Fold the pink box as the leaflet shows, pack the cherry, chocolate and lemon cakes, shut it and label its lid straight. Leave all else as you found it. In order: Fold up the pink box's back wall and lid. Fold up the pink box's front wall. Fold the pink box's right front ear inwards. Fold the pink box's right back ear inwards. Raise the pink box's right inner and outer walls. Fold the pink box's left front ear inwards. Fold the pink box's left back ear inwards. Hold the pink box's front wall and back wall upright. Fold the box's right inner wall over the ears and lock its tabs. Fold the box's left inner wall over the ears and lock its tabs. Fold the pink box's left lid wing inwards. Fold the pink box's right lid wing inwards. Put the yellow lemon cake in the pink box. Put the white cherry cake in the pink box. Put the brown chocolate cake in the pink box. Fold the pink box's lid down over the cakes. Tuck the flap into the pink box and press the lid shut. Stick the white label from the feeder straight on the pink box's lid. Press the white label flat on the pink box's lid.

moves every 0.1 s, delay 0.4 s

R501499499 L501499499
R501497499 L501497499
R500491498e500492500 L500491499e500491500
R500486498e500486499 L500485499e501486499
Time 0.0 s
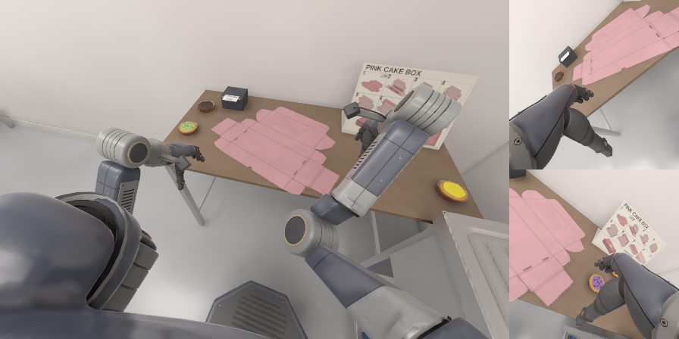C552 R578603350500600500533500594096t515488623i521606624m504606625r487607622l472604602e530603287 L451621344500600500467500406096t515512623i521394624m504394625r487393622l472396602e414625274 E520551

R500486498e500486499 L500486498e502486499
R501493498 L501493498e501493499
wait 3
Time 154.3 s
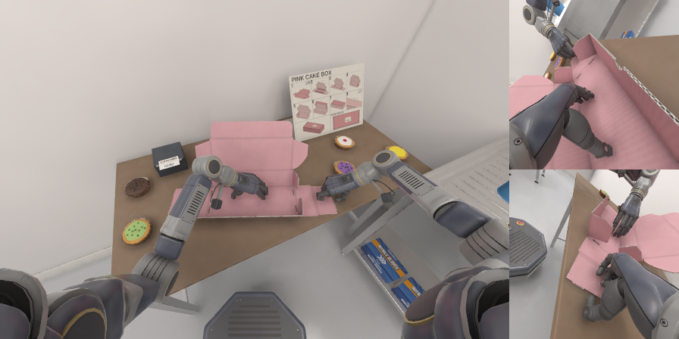C550 R572662347490600499401490498027t516518606i516576607m506543575r490540566l479539559e615593280 L496658349501598518400502498096t516512622i521397625m504393625r487394622l472396603e441633277 E500550

hold
R496500499t500501500
R496498499500499502500
R496497500t500502499
R496495500500500503500
R496494499500500503500
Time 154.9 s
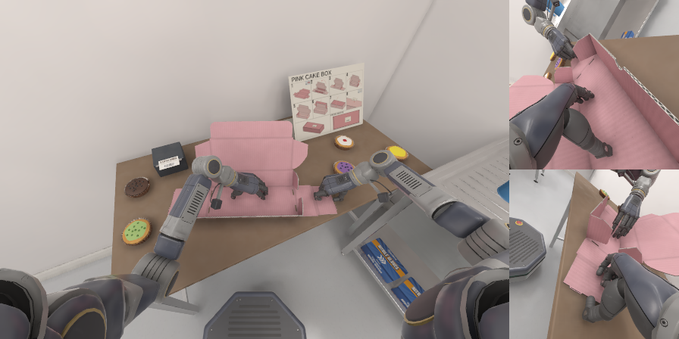C550 R569662347490600500400490498028t516517607i516576607m506543575r490540566l479539559e614594280 L496658349501598518400502498096t516512622i521397625m504393625r487394622l472396603e441633277 E500550

R496493499500500503500t500503498
R496491500499500504500
R495490500500500505500
R494489499501499507500t500503499
R494488499501499508500
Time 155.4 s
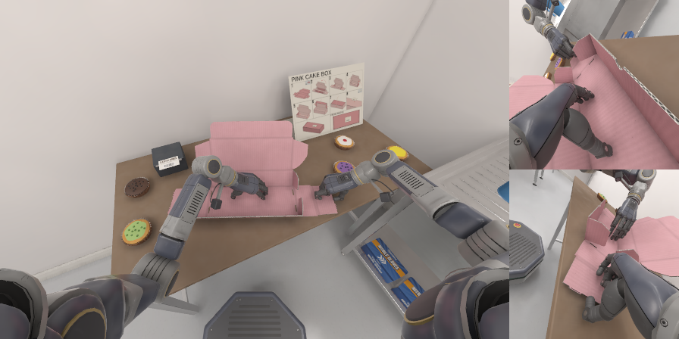C550 R569661347487599500401487498028t516516607i516576607m506543575r490540566l479539559e615594279 L496658349501598518400502498096t516512622i521397625m504393625r487394622l472396603e441633276 E500550

R493487499502500509500e501502497
R491487499503500510500
R489487499503499510500
R488487499503499510500
R486488499503499511500
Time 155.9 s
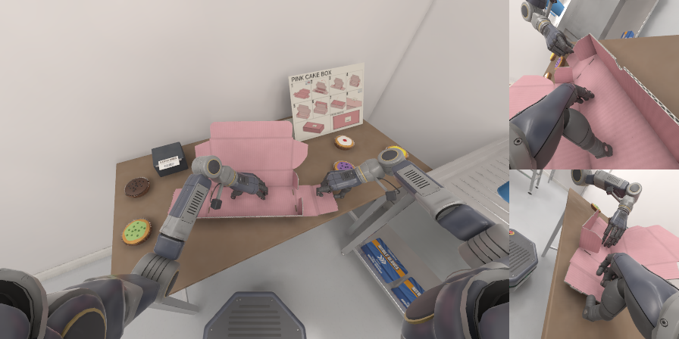C550 R568655347477597501403477497026t516518606i516576607m506543575r490540566l479539559e615595278 L496658349501598518400502498096t516512622i521397625m504393625r487394622l472396603e441633276 E500550

R485489499503499510500t500501500
R485491499503499507500t499500500
R485492499504499505500
R485490499503500503500t500499500
R486487499502500502500e502499498 Li500511502
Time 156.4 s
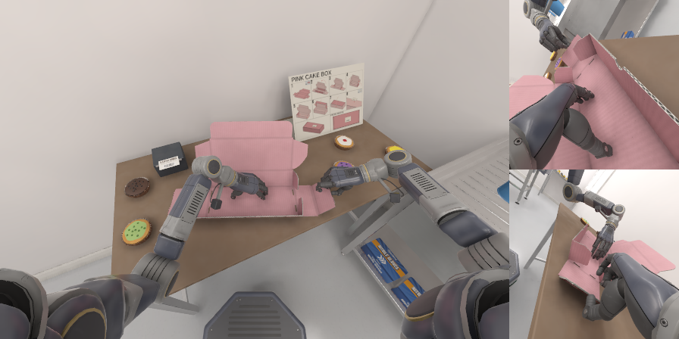C550 R563647347459591506409459494025t516519606i516576607m506543575r490540566l479539559e614598275 L496658349501598518400502498096t516512622i521397625m504393625r487394622l472396603e441633276 E500550

R485485499501500502500e503496500
R484485499500500502500t500499500
R489490500
Rt500499500
hold
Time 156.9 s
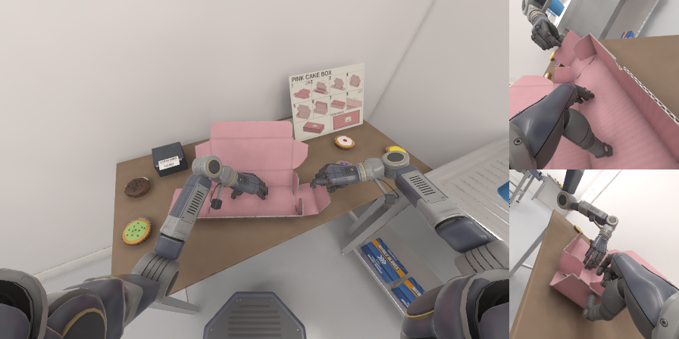C550 R556641346452587511413452491026t516518606i516576607m506543575r490540566l479539559e614600273 L496658349501598518400502498096t516512622i521397625m504393625r487394622l472396603e441633276 E500550

R499500500t500500501
Li501512503
hold
Rt500501500
hold
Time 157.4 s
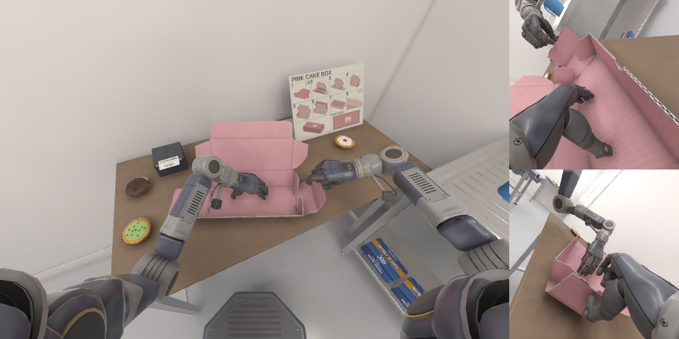C550 R552637346450586511413451491027t516517606i516576607m506543575r490540566l479539559e615599273 L496658349501598518400502499096t515512622i521397625m504393625r487394622l472396603e441633276 E500550

Rt500501499
hold
hold
hold
hold
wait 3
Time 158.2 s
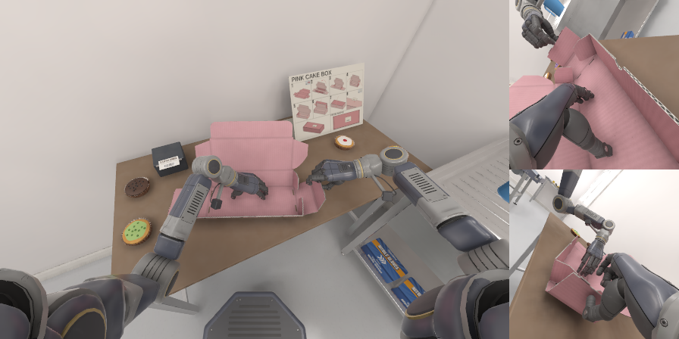C550 R552637346450586511413451491027t516518606i516576607m506543575r490540566l479539559e615600273 L496658349501598518400502499096t516512622i521397625m504393625r487394622l472396603e441633276 E500550

hold
hold
hold
hold
Li501511502
hold
hold
hold
hold
Li502512503
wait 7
R489494500 Li501512502
R478488500
R474487499
R473490499e499497506 Li500512503
R473493500e498498507 Li500513503
R473495500e496500508 Li500512503
